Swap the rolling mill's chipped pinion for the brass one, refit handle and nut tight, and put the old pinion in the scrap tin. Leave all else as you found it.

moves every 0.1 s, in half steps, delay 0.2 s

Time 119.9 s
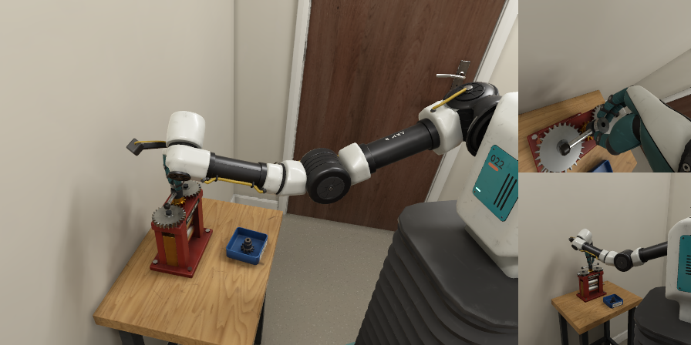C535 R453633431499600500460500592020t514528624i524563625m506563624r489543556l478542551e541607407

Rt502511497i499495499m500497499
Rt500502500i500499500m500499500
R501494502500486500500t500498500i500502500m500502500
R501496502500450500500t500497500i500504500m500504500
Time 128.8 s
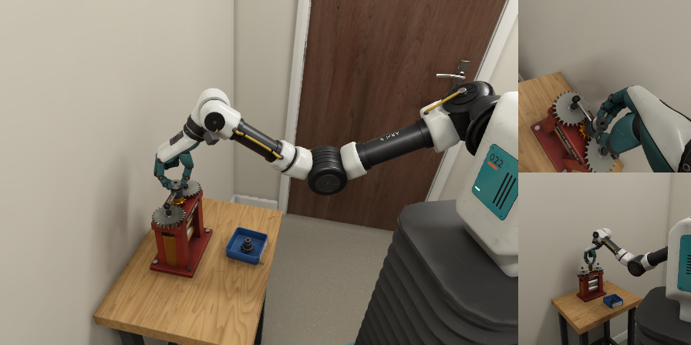C535 R453633431500600499400500507018t513530624i524565625m505561624r491540559l479540554e548620425

R499496496503616500500t504516496i499493498m501496499r499501498l500501498
R498496497502610499500t503514496i499494498m501497499
R499496498502604499500t504513496i499495498m500498499r500501499l500501499
R499494498503582500500t503508498i499498499m500498499
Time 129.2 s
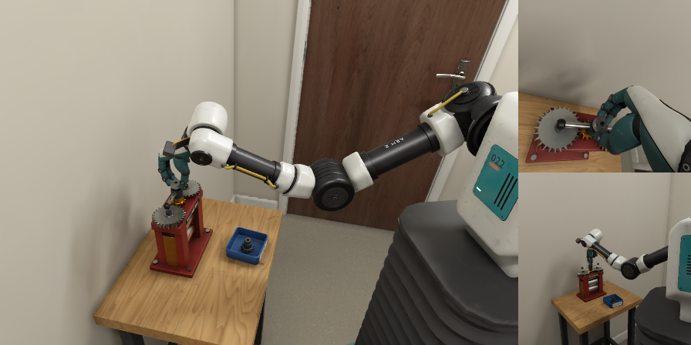C535 R453633431500600499430501571020t513528624i524564625m506562625r490541557l478541552e545615411

R499494498503544500500t501501500i500500501m499500500r500500501l500500501
R499494498502494499500t501499500i500502500m500502500l500499501
R500496500500448500500t502497500i500505500m500504500
R502496499500416500500t502495500i500507500m500508500r500499502l500499501
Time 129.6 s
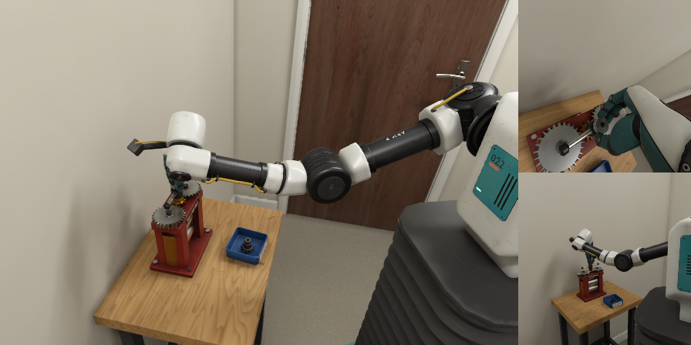C535 R453633431500600500452500588024t511525624i523565625m506564625r490541558l478541552e541608407

R504496499500398500500t503496500i500504501r500498503l501498503
R504496499500392500500t502498500i500502500m501505500r500498503
R504496499501388502500t501500500r500500505l501498503
R502496499501386502500m501501501l500500502
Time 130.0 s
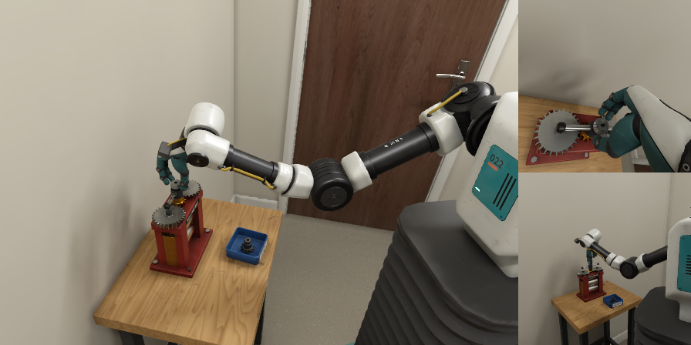C535 R453633431500600500406500534035t515521624i523571625m506571625r490539561l479539555e547619416

R500496497500384500500t500501500r500501503l500500502
R502496499499386498500t500505500i500497500m500496500r500501502l500501503
R503494498497392500500m500494500
R503494498497400500500t500505500i500497501r500500501
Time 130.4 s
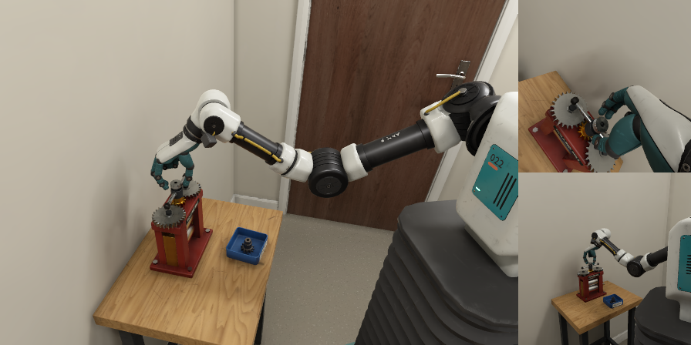C535 R453633431500600501411501454030t515524624i523569625m507570625r490540565l478539559e546616430

R503494498498430501500t500504500i500497500m500495500
R503494498498468501500t500504500i500496500
Rt501505499i500498499m500498499
R504496499500504500500t502516495i499493498m499493497r500500498l500500498
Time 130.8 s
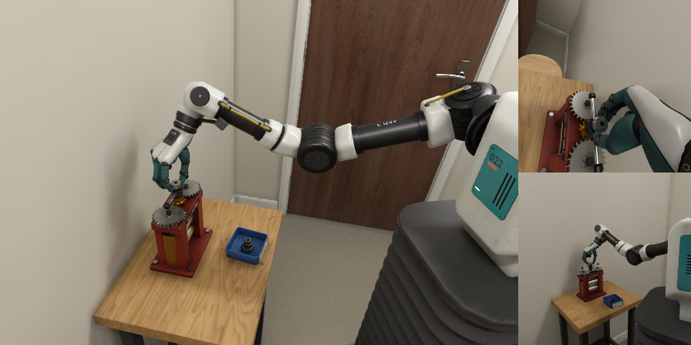C535 R453633431499600500437500422023t515527625i523566625m507564625r490540566l478539559e541605434

R504496499500530500500t503526491i499488497m499489495r500500497l501500497
R503496498500564500500t502523492i499489497r500500497
R503496498500588500500i498487496m500489495r500500497l501501497
R500496497500602500500t502521493i498488496m500490496r500500497
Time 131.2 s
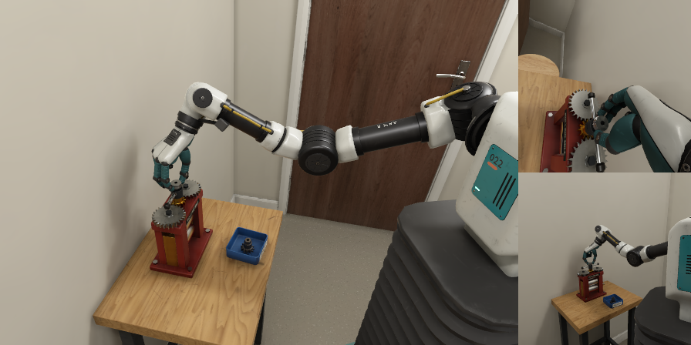C535 R453633431500600500422500438019t515530624i524566625m506563625r490540563l479539557e544611434

R500496497500610500500t502519494i498490497r500500497l500500498
R500496497500614500500t502518494m499492497r500500497l500500498
R500496497500616500500t502517495i499492498m499493498l500500498
R500496497502614499500t502516495i499493498m500494498r500501498l500501498
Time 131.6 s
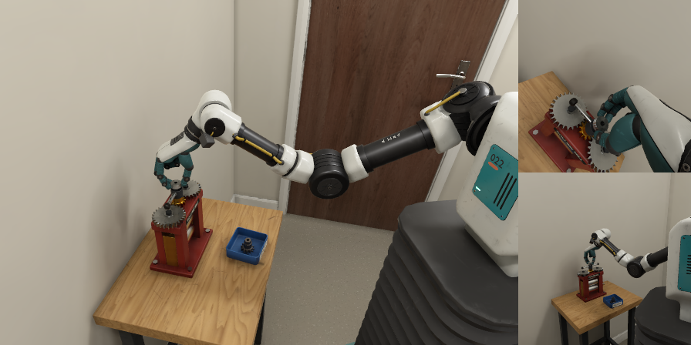C535 R453633431500600499400500510020t515529624i523565625m506562624r490540560l479540554e548620422

R499496498502612499500t502515496l500501498
R499496498502606499500t503514496i499495499m500495498r499501498
R502496499503596500500l500501499
R502496499504562499500t504514496i499496499m500496498r499501499
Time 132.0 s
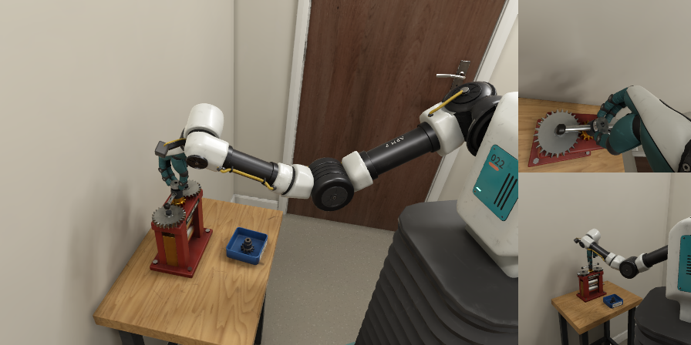C535 R453633431500600499444501583020t513528624i523564625m506562625r490541557l478541551e544613410

Rm500496499r500502499
Rt505514497
R500494500500500500500t505516496m500495498
hold
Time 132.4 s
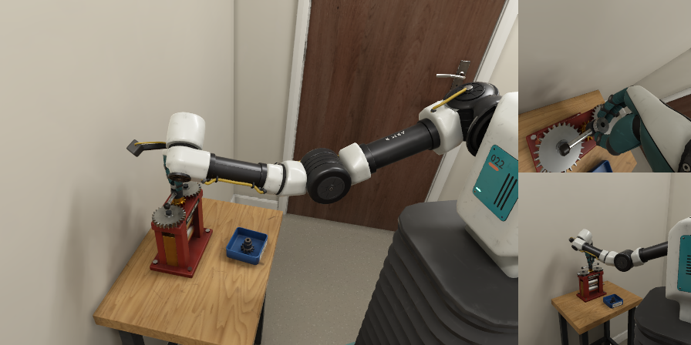C535 R453633431500600500461500592021t513527624i523564625m506562625r490543556l478542551e541607407

hold
R502496499
hold
Rt505515496
R502496499
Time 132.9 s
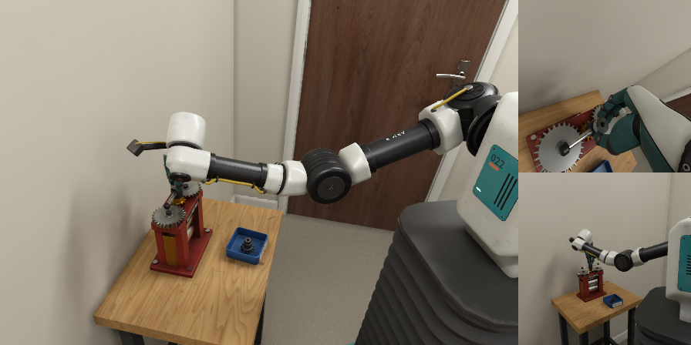C535 R453633431499600500461500592020t513528624i523564625m506562625r490543556l478542551e541607407

Rt503509498i500497499m500497499
R500496500t500502500i500499500m500499500
R500494500499484498500t499498500i500502500m500502500
R500496500499450498500t500497500i500504500m500504500
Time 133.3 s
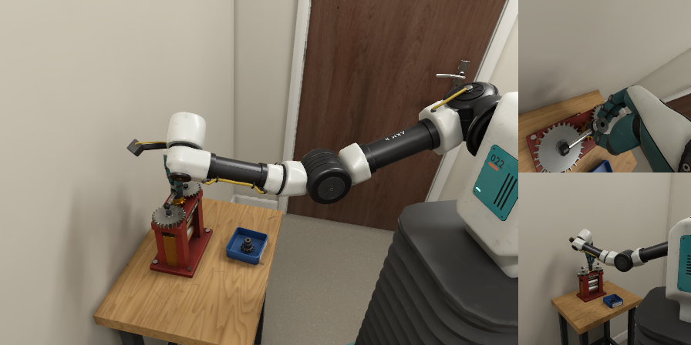C535 R453633431499600500460500592022t513526625i523564625m506563625r490543556l478542551e541607407

R502498499500418500500t501495500i500506500m500508500r500499501l500499501
R504496499500400500500m500507500r500499502l500500503
R504494499500392500500t501499499i500503500r500498506l500498505
R503494498500388500500t501500499r500499504l500499503
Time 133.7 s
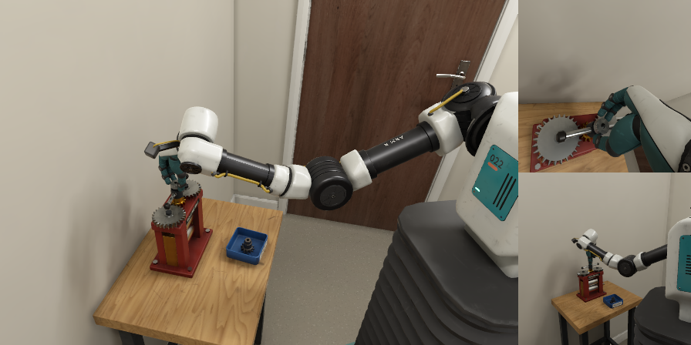C535 R453633431500600500415500553034t514521625i523570625m506571625r490542558l478541553e546617412

R502496499500386500500t501501500l501498504
R502496499500386500500r500500502
R502496499498386501500t500504500i500497500m500496500r500499505l501499504
R503496498498390501500t500505500i500496500
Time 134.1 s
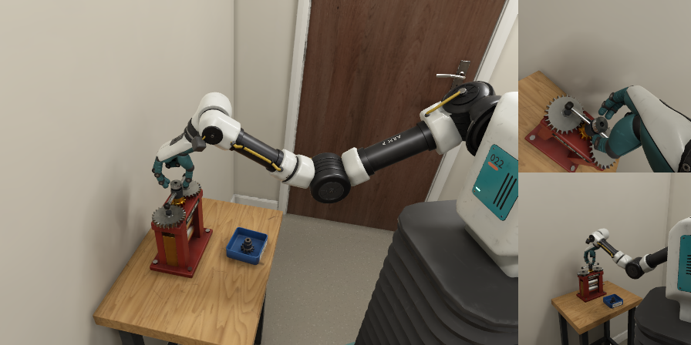C535 R453633431500600501403501475034t515522624i523571625m506571625r490541562l479539558e547619427

R503494498497396500500m500496500
R502494496497426500500t500504500i500496500m500496500
R503494498498466501500t500503500i500496500m500496500
Rt500501500i500501500m500501500
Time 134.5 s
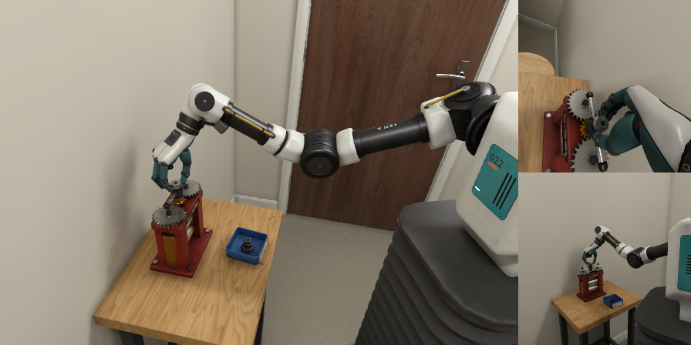C535 R453633431500600500434500425025t515527624i524567625m506566625r490540566l479539560e541606434

R504496499500502500500t501515496i499494498m500495498r500501498l500501498
R503496498500526500500t503528490i498487496m499489495r500500497l501500497
R502496499500560500500t504530488i498484495m499486494r500500497l501500497
R503496498500586500500i498483495r500500497l501500497
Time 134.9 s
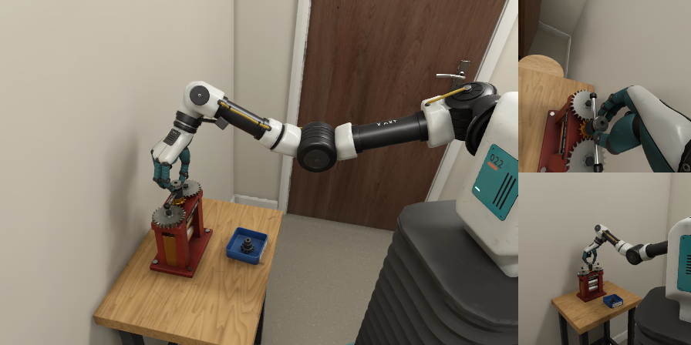C535 R453633431500600500428500431019t514530624i523566625m506564624r490540564l479539558e542607434

R502496496500602500500t504527490i498484495m500489496r500500497
R501496494500610500500t504524491i498485496m500491497r500500497l500500498
R501496494500614500500t504522492i498488496m500493497r500500497l500500498
R500496497500616500500t505519494i498491497m500494498l500501498
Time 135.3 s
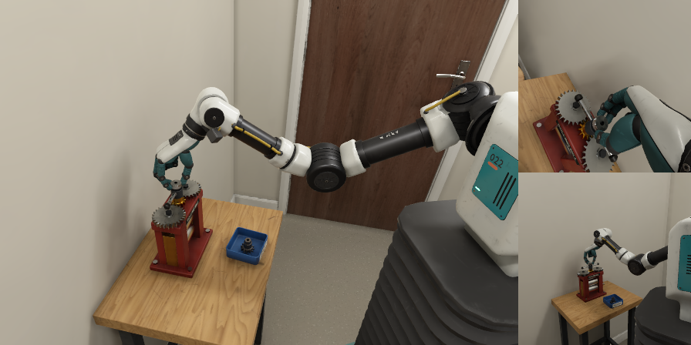C535 R453633431500600500401500487018t513530624i524565625m506562624r490540560l479539555e548619427

R500496497502616499500t505515496i498493498m500496499r500501498l500501498
R499496498503614500500t505513496i498494498m500497499r500501498l500501498
R498496497503608500500t504512496m500498499
R499496498503598500500t504510498i499496499
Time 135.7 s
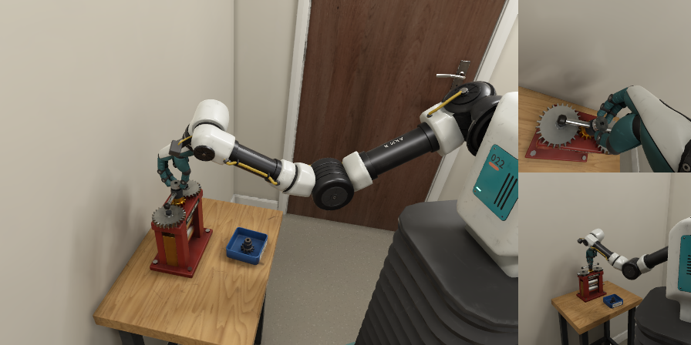C535 R454633431500600499423501564020t513529624i524564625m506562624r490541558l479540552e546617412

R499496498503562500500t502505499i500499500m500499500
R499494498503522500500t501500500i501502500m500501500r500500501l500500501
R499496498500470500500t501498500i501504500m500503500
R500496497500430500500t502497500i500506500m500505500
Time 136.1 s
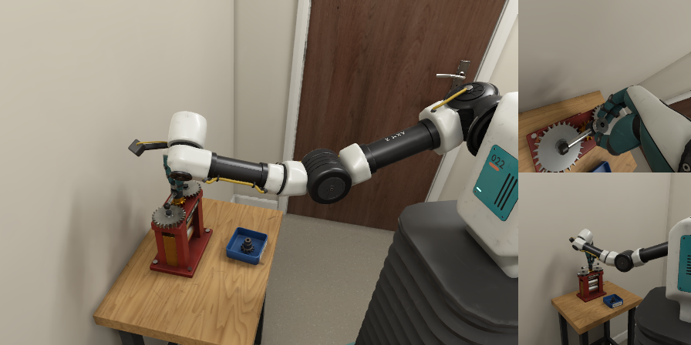C535 R453633431500600500457500590023t512526624i524565625m506563624r491541557l478541552e541607407

R504496499500406500500t503496500m500507501r500500503l501499502
R504496499500394500500t502496500r500499504l500499504
R504496499500388500500t501498500i500501501
R503494498500388500500t501500500l500500503
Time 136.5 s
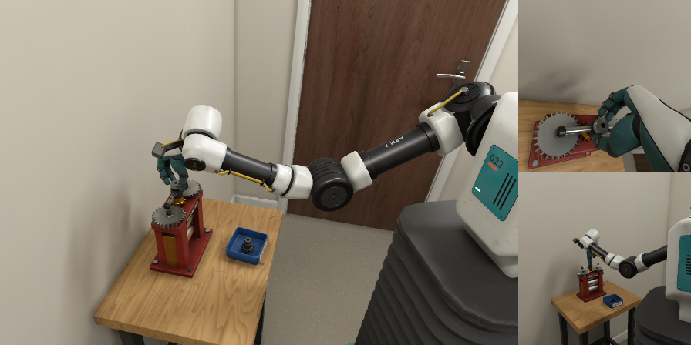C535 R453633431500600500414500551033t514522624i524570625m506570625r491540560l479540555e547618414

R502494499500386500500i500501500r500500502
R502496499500386500500l500500502
R502496499498388501500t500505500i500495500m501495500r499500504l501499502
R502494499497394500500i500496500
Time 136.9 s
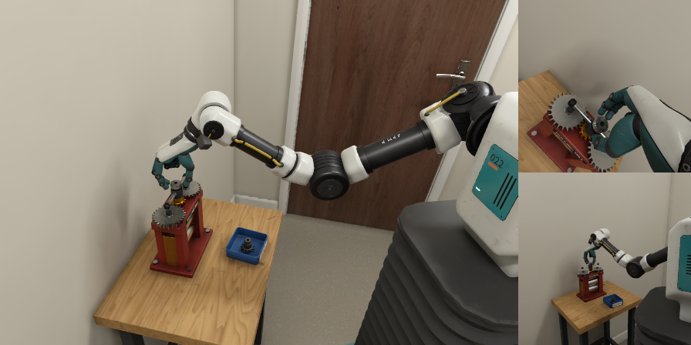C535 R453633431500600501404501473034t515522624i524571625m506571625r491540563l478540558e547618429

R503494498497412500500t500504500i500495500m500495500
R503494498498450501500t500504500i500496500m500496500
hold
R504496499500500500500t500508498i499496499m500496499r500501499
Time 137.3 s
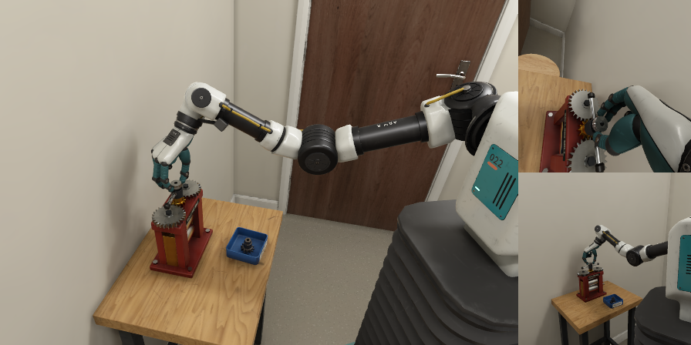C535 R453633431500600500436500423024t515526624i524566625m506565625r490540566l479539559e541605434

R504496499500514500500t502521494i498490497m499491496r500500497l500501498
R503498498500546500500t503528489i498485495m499487494l501500497
R503496498500576500500t503523492i498487496m499489495r500500497l501500497
R503496498500596500500t503521493i498487496m500490496r500500497l501500497
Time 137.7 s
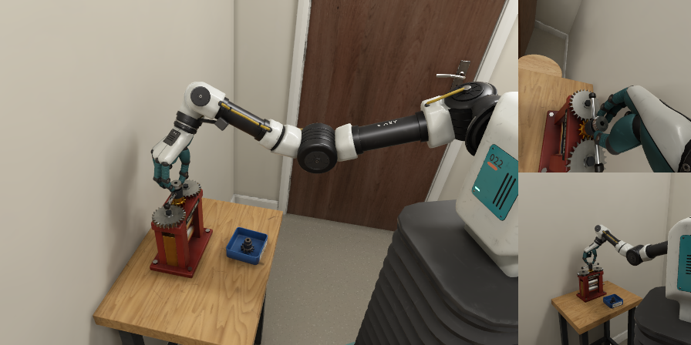C535 R453633431500600500422500437018t514530624i524565625m506562624r490540563l479539557e543609434

R502496496500608500500t503518494i498488496m500491497r500500497
R502496496500614500500t502516495i498490497m500493497r500500497l500500498
R502496496500614500500t502514496i499492498m500495498r500501497l500500498
R500496497502614499500t502512497i499493498l500501498
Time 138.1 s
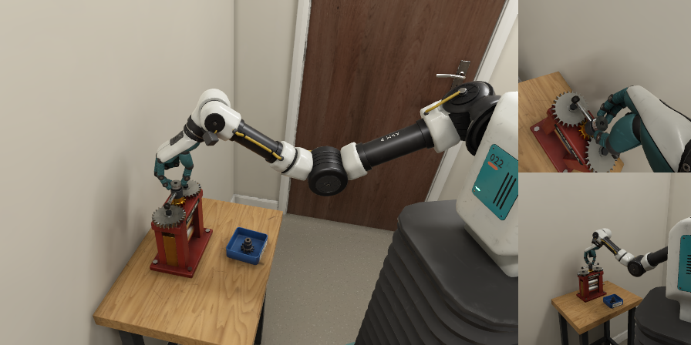C535 R453633431500600499400500500019t514529624i524565625m506562625r490540560l479539554e548620424

R500496497502614499500t503511497m500496499r500501498l500501498
R499496496503610500500t503511497i499494498m500497499r500501498
R499496496503604500500t503511498i499495499l500501499
R500496497503580500500t504512497r500501499l500501499
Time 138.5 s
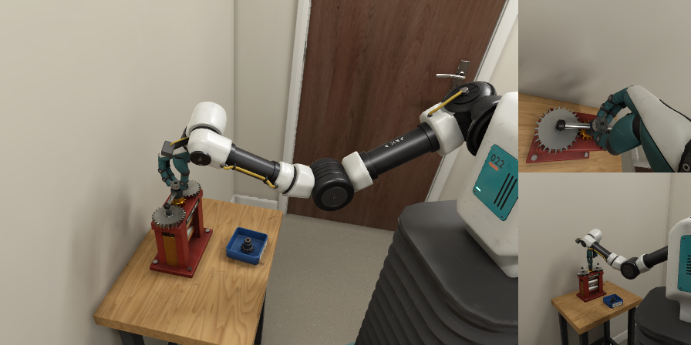C535 R453633431500600499431501572020t514527624i524564625m506562625r490541557l479540552e545615411

R500496500502542499500t505514497i499495499m500496499r500502499l500501499
hold
Rt505513497i499496499r499501499
Rt505512497m500497499
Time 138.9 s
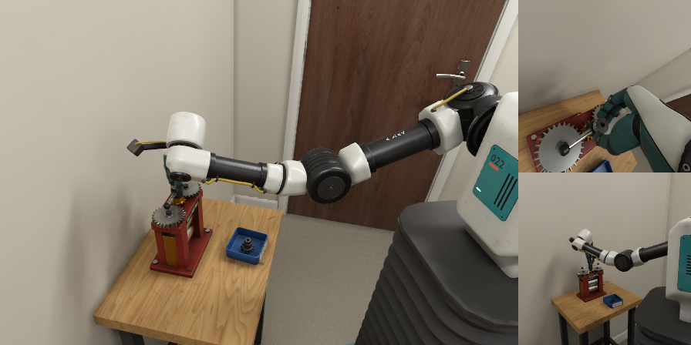C535 R453633431500600500461500592021t513527624i524563625m506562625r490543556l478541551e541607407

R502496499500500500500t505511498i499497499
hold
hold
hold
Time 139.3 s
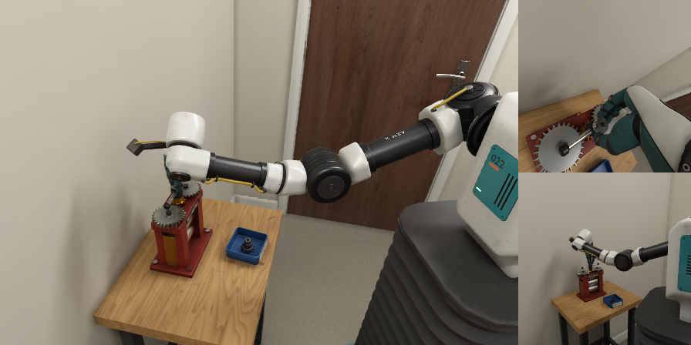C535 R453633431500600500462500592021t514527625i523563625m506562625r490543556l478541551e541607407

R500496497502498499500t504510498m500498499
R499496498502490499500t501504500i500499500m500499500
R499496498500460497500t500499500i500501500m500501500
R499496498499426498500t500497500i500503500m500503500
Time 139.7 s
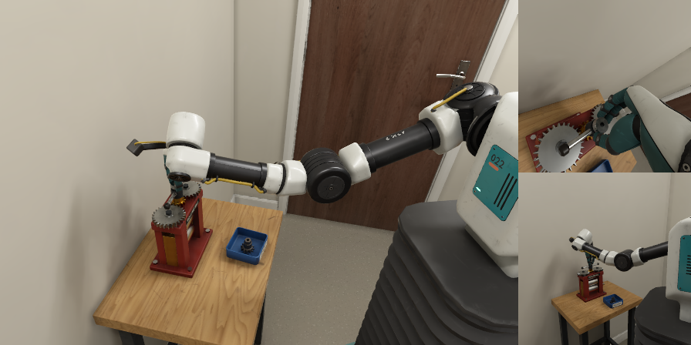C535 R453633431500600500456500590022t514526625i523564625m506562625r490543556l478541551e541607407

R502498499500404500500t500496500i500505500m500505500
R504496499500392500500t500495499i500506500m500508500r500499504l500499503
R504496499500386500500t501498499r500499503
R503494498498386501500t501500500r500498506l501498506
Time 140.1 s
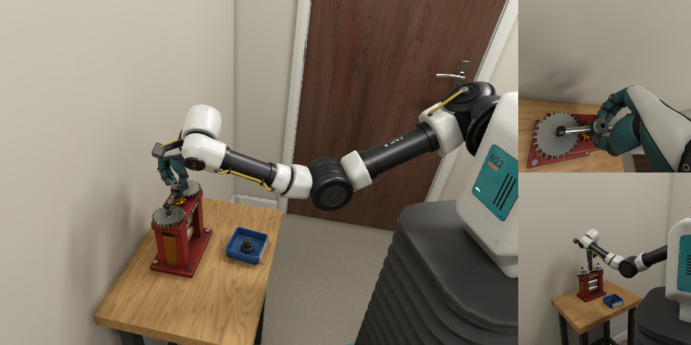C535 R453633431501600500414501550032t514522625i523569625m506568625r490542557l478541552e547618414

R503496498498386501500r500499504
R502496499500386500500t500502500i500499500m500499500r500499506l501499504
R502496499499388498500t500506500i500495500m500495500l501500503
R502494499497396500500
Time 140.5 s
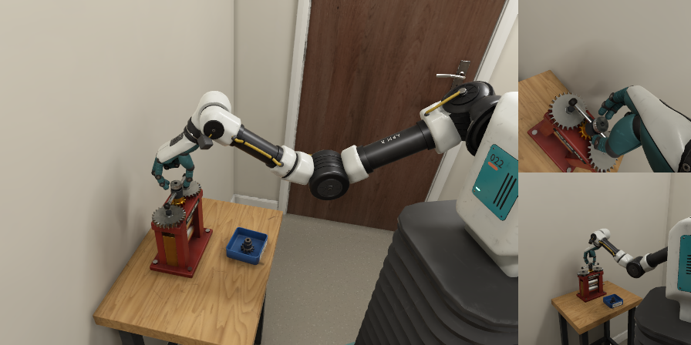C535 R453634431501600501404501471034t515522624i523571625m506571625r490540563l479539558e547618429

R503494498497416500500t500505500i500495500m500495500l500500501
R503494498497454500500t500504500i500499500m500496500
Rt501507498i500496499m500497499
Rt502517495i499492498m500494497r500500497l501500498
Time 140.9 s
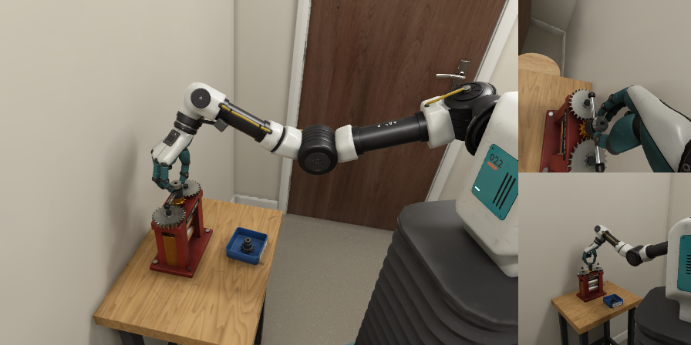C535 R453633431501600500436501423023t515527625i524566626m506564625r490540566l478539560e541605434

R504494499500516500500t502519494i499491497m500493496
R503494498500550500500i499489497m500492497r500500497l501501497
R503494498501578502500r500500497
R503494498501596502500t502518494l501500498
